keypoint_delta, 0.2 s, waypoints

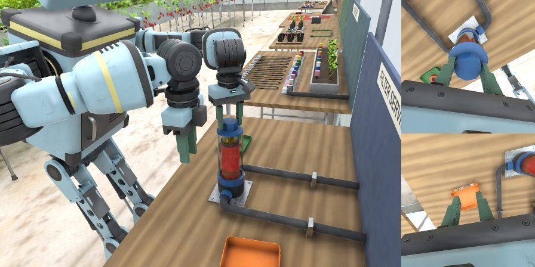R -50 339 543, 0 100 0, 36 0 93, 30. L 61 384 769, 0 100 1, -94 0 -33, 49. Base. Camera 648, -3 47 88, 100 7 0

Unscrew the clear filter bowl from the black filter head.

R500500500 L500500500515500492485500508 B500500500
